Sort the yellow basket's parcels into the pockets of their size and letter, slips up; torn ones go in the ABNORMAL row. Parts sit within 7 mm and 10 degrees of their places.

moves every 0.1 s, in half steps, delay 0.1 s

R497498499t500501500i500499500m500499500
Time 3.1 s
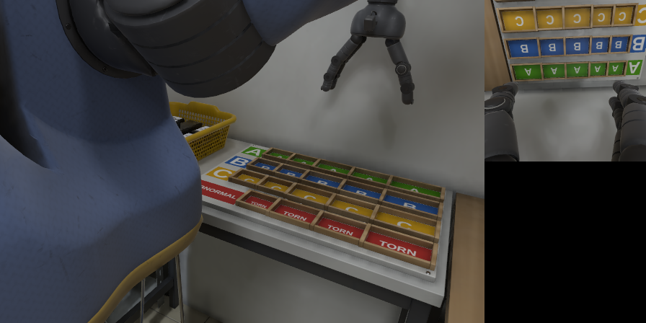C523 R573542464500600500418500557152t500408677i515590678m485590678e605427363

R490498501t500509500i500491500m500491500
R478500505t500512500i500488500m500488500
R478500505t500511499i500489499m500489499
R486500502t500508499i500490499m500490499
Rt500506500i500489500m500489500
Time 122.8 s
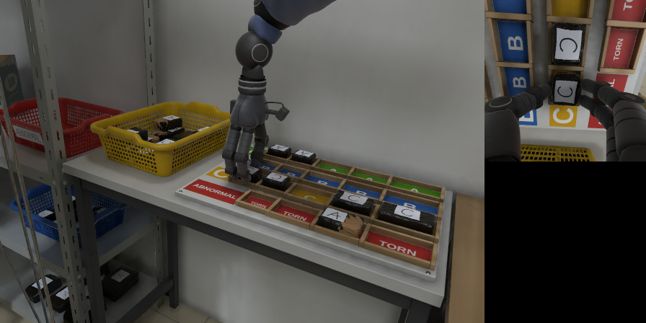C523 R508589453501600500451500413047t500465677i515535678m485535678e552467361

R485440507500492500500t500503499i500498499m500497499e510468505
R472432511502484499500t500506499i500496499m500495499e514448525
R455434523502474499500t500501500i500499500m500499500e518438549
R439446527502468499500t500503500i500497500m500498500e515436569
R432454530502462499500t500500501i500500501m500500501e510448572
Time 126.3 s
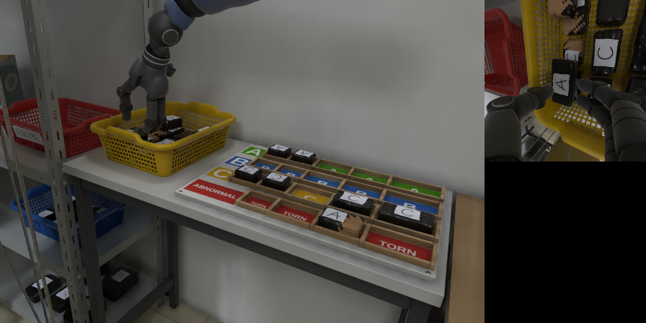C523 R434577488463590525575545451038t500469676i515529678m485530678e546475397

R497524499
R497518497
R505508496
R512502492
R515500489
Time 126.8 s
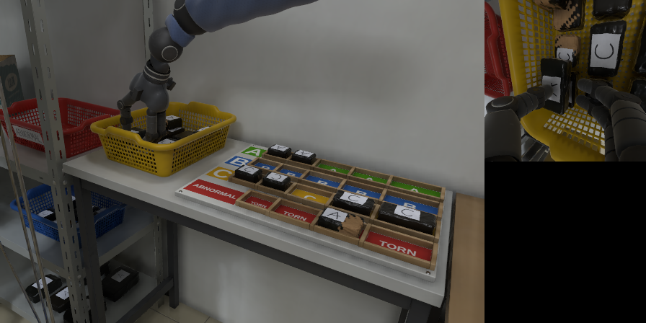C523 R435584487463589525575545451039t500468676i515529678m485530678e545478395

R515498489t500497500i500505500m500505500
R509488495t500491500i500510500m500509500
R500478500497500499500t500490500e507480508
R491474505496500495500t500494500m500506500
R487478506495500491500t500499500
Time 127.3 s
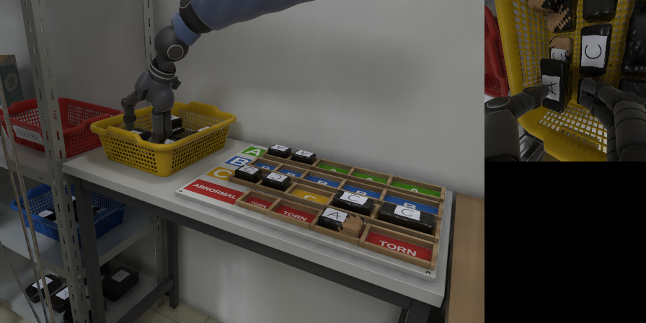C523 R438582485463590525575545451055t500460677i515537678m485537678e546476393

R485486507491500486500t500501500m500501500
R484492509489498485500
R482494510488498483500t500501500
R482494510488500483500
R482494508488500483500
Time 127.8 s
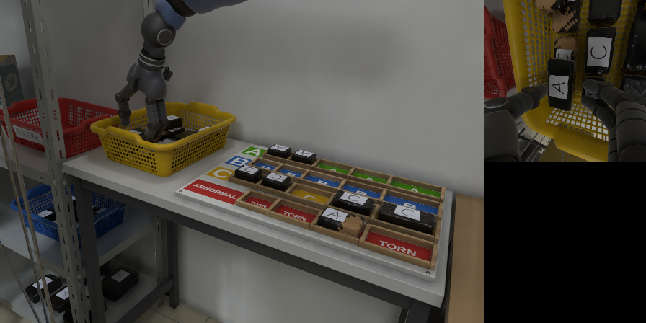C523 R435579487473595518580533449058t500459677i515539678m485539678e543473409

R483494507490500482500
R485494507491500484500
R487494506492500488500
R492496502
hold
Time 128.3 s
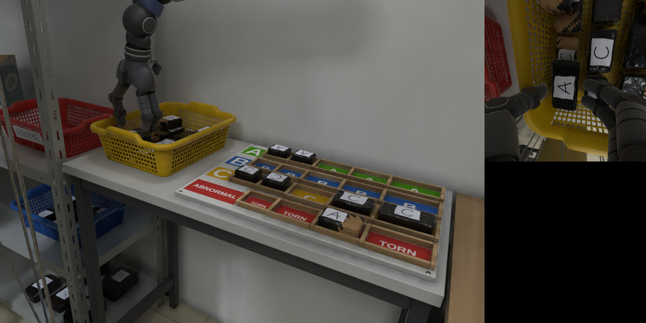C523 R432578489485598510583518446057t500459677i515539678m485539678e536471429

hold
hold
R496504501501498502500
R496510501504498505500
R497516499504498507500
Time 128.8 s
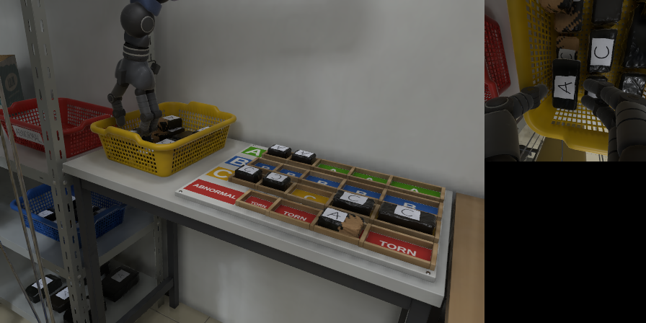C523 R432579489486599509583517447057t500459677i515539678m485539678e536471430

R499518498504498507500
R498520501
R496518499
R496510499499500496500
R499502498495500491500
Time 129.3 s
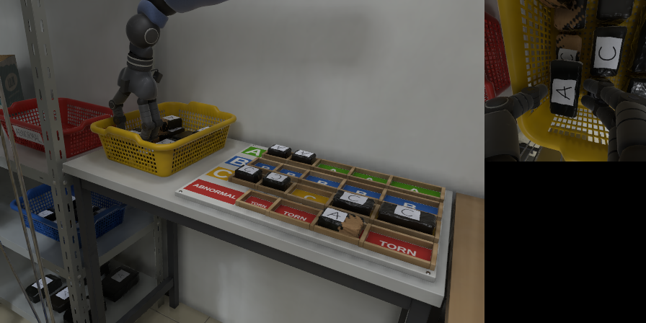C523 R431584489481598512583522448057t500459677i515539678m485539678e537475424

R502496499493500485500
R501496497491500484500e477480560
R501496497490500482500e473462575
R501496497490500482500e470446585
R499496498491500486500e474450571
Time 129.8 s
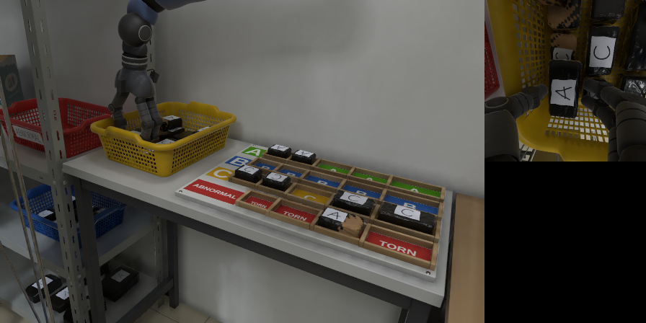C523 R432584489492600506584510447057t500459677i515539678m485539678e532471437

R499496498493500492500t500504500i500496500m500496500e481462548
R499496498496500495500t500512500i500488500m500488500e489470531
R500496500497500497500t500512500i500488500m500488500e491470526
R499498498t500501500i500497500m500499500
R497498499499500498500t500504498i500499499m500499499
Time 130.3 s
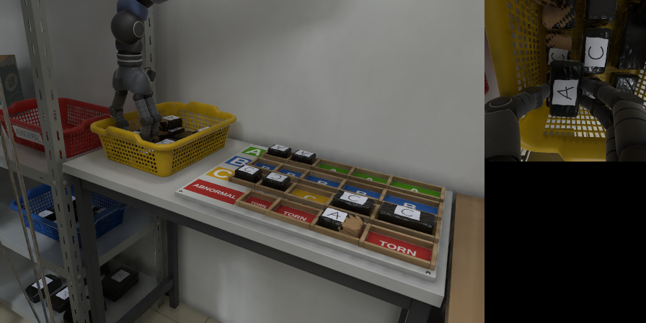C523 R433584488500600501585501447047t500463678i515534679m485534679e527460450

R497500499t500508497i500497498m500497498
Rt500510497i500495498m500494498
Rt500508498i500494498
Ri500493499m500493499
R497488499
R497470499
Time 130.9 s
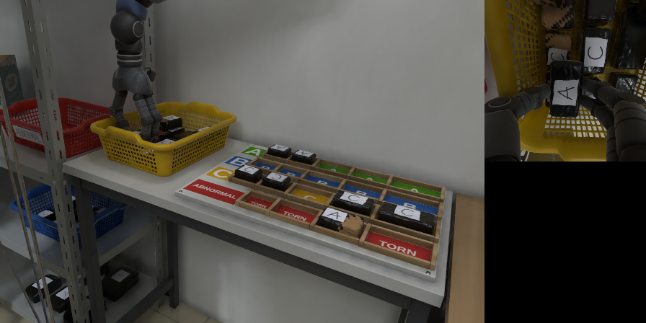C523 R433584488500600501585500447047t500465676i515535678m485535678e527460451

R498444501500502500500
R500420500500510500500
R522414495500520500500e523418495
R553430483498528501500e543404470
R585454477498532501500e562428430
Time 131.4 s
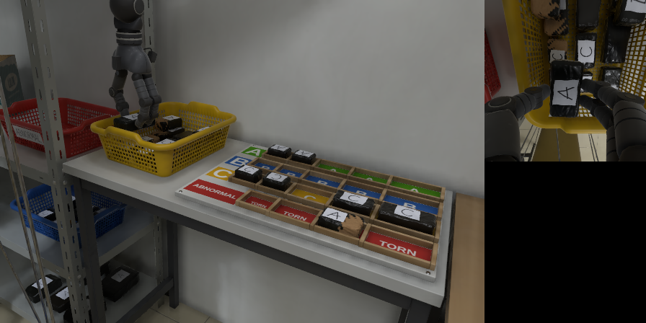C523 R435570488500600501581500441047t500464676i515534678m485534678e530449451

R602478472500532500500e571466398
R610494470500530500500e567484387
R611500471500528500500e562486384
R609502472500526500500e556486384
R607500473500526500500e548484386
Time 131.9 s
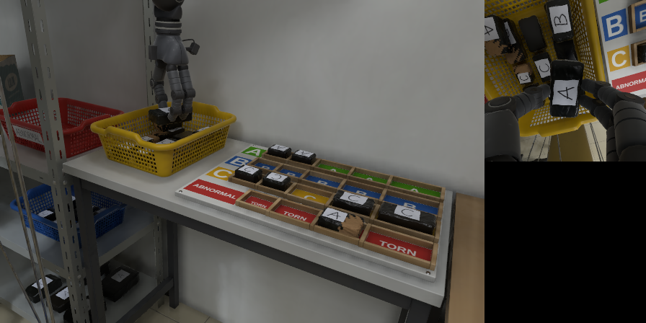C523 R461564481500600501562501421047t500464676i515534678m485534678e546437427

R607500473500526500500
R607498473500526500500
R610500470499526498500
R611502471501526497500
R609504472502528499500e518508392
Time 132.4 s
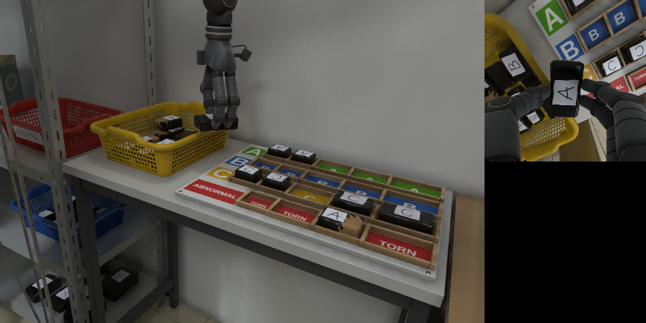C523 R490565473499600501542501409047t500464676i515534678m485534678e556434399

R609506472502528499500e514508397
R608506470499526498500e510500413
R607506473499526498500e506496427
R607506473502526499500e503494430
R606506471502526499500
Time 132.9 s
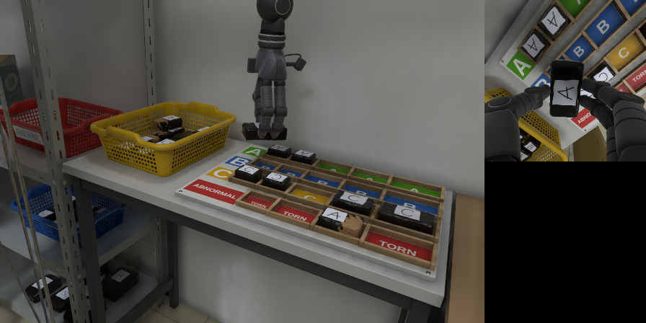C523 R520567466499600502518502402047t500464676i515534678m485534678e559434375

R608506470501526497500
R608506470501526497500
R608506470502526499500
R609506472500526500500e498500467
R609506472499528498500e499498475
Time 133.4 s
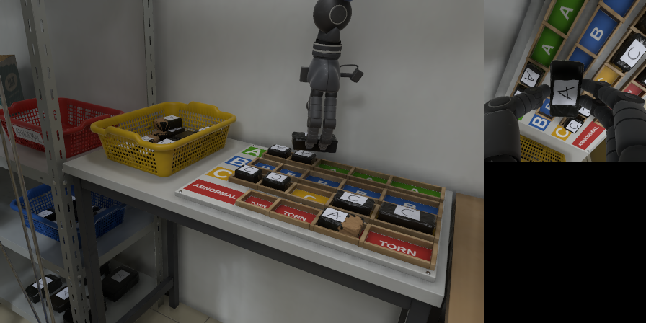C523 R549570458500600503495503400047t500464676i515534678m485534678e559434360

R609504474501526497500e498502482
R606506471501526497500e498504482
R610504470501526497500e500506492
R608506470501526497500e499508496
R607504473501526497500e499508504
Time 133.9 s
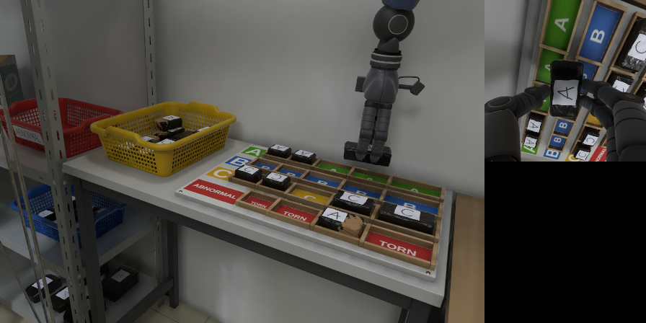C523 R578572451500600503471503404047t500464676i515534678m485534678e558433355

R600508477501526497500
R592516486501522497500
R568522497499516498500
R540524508
R512518513
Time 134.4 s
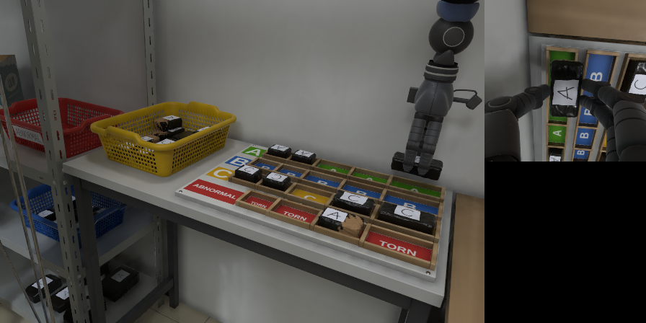C523 R604577446501600504452503412047t500464676i515534678m485534678e558436358

hold
R496496501501500497500
hold
hold
R496512501
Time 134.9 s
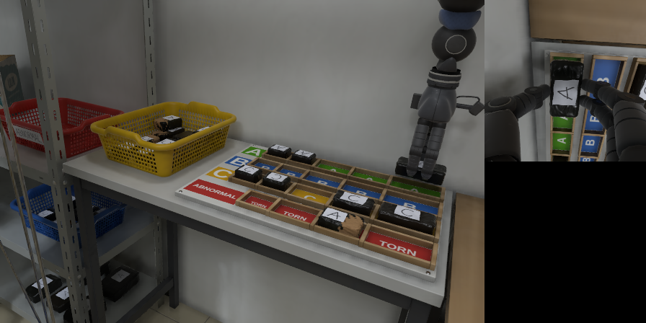C523 R606579448502600504451504413047t500464676i515534678m485534678e558438361

R496526501499500498500
R496532499
R497526499
R497520499
R496516499t500506499i500495499m500495499
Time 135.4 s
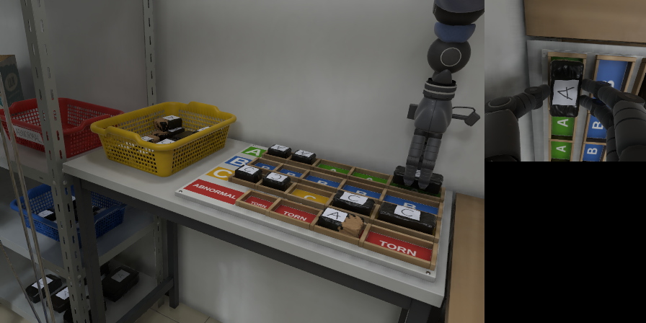C523 R606586448502600503451504413047t500464676i515534678m485534678e558441363

R496512499t500502500i500498500m500498500
Rt500499500i500501500m500501500
Rt500498500i500502500m500502500
Rt500497500i500504500m500504500
Rt500497500
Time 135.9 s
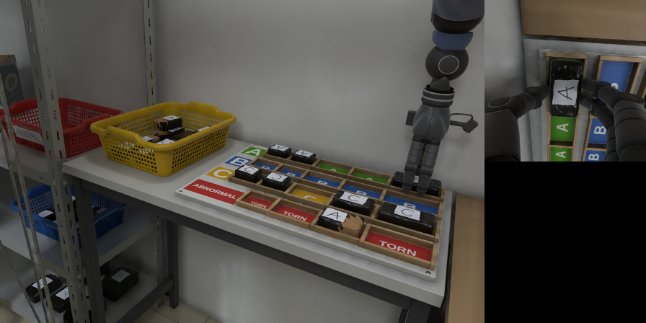C523 R606589448502600503451504413051t500462677i515536678m485536678e558443364

R497496499
R497494499
R497478499
R493460498t500504500i500495500m500495500
R474448496502506499500t500505500
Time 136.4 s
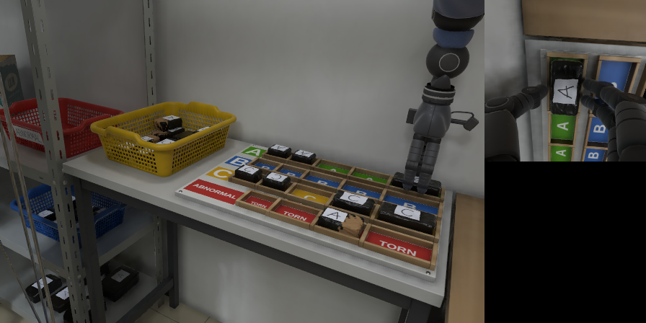C523 R606587448502600503451504413056t500460677i515539678m485539678e558442364

R449446497502512499500t500505500i500494500m500494500e501476464
R425456513504522499500t500505500i500494500m500494500e501484470
R406470534505530496500t500502500i500498500m500499500e500496485
R399482544505532496500t500505499i500496499m500496499
R396484549505534496500t500501500i500498500m500498500
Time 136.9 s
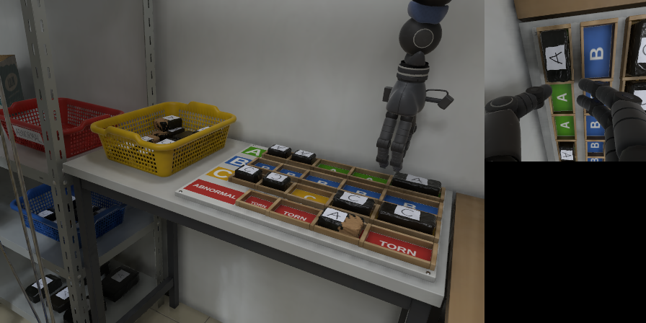C523 R589577452506600506437509423042t500467677i515531678m485532678e558437355

R395484548503534497500t500504499i500497499m500496499
R395482548503534497500t500501500i500499500m500499500
R397484547505534496500i500501500m500501500e501510537
R396484549505534496500
R398484549503534495500
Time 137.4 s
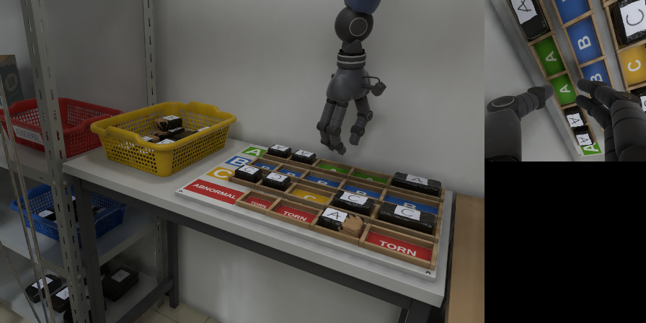C523 R563573464512599508417514447037t500469676i515529678m485529678e558439359

R397484547503534495500
R398484549503534495500e497514576
R396484549503534495500e494512588
R397484551500534494500e491514599
R396484549500534494500e487502613
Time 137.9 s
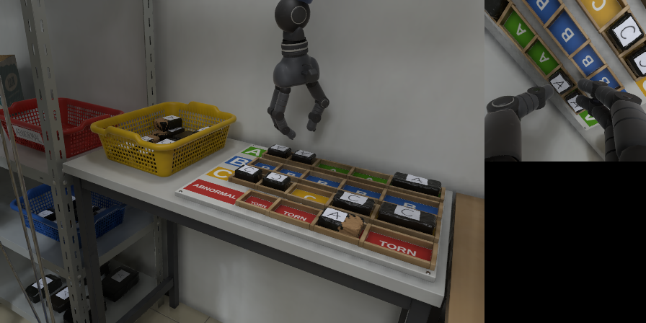C523 R537570477519598506405520475038t500469676i515530678m485530678e558442377

R396484549500534494500e483470633
R398484549500534494500e474458644
R399484551500534492500e463476644
R395488548498534492500e451504639
R401492546497532490500e447516630
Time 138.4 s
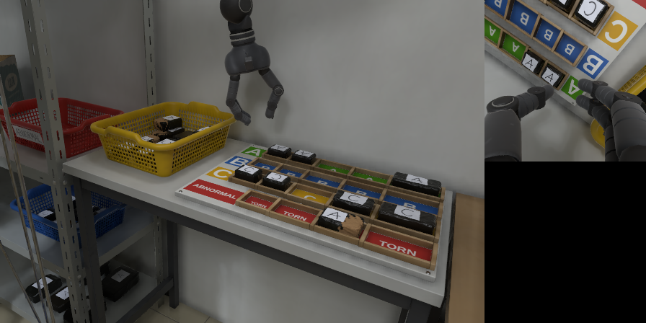C523 R511566490526597500404526504038t500469676i515530678m485530678e552438412

R407496544498532488500e438510631
R413500542498530488500e424490639
R416500541496528487500e417466642
R420500540494526487500e405462639
R420500538494526487500e400468628
